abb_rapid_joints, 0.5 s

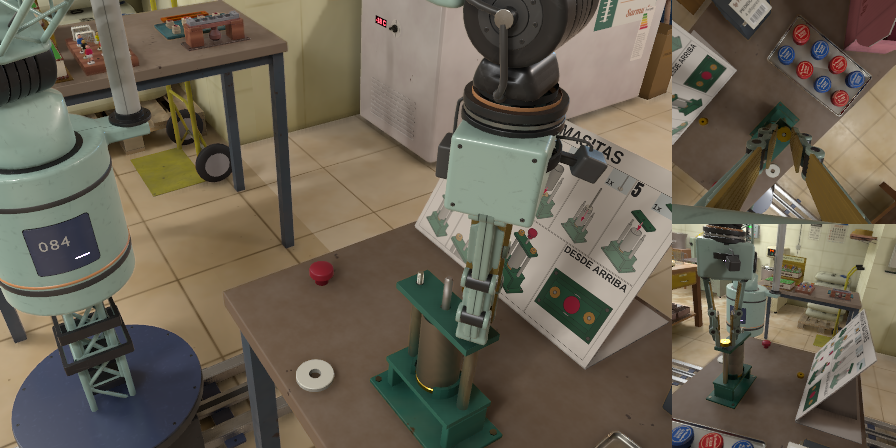R joints -23 47 67 0 66 167, 912 367 223, 0 0 -100, 58 -82 0, 26. Torso joints 154. Camera 1270 -22 703, -71 41 -58, 51 86 -1
MoveAbsJ [-22.6,47.3,66.6,-0.1,66.2,167.3], vmax, fine, tool0;
g_MoveTo 25.9;
Set_torso [154.2];

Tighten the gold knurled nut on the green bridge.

MoveAbsJ [-22.6,47.3,66.6,-0.1,66.2,159.7], vmax, fine, tool0;
g_MoveTo 40.9;
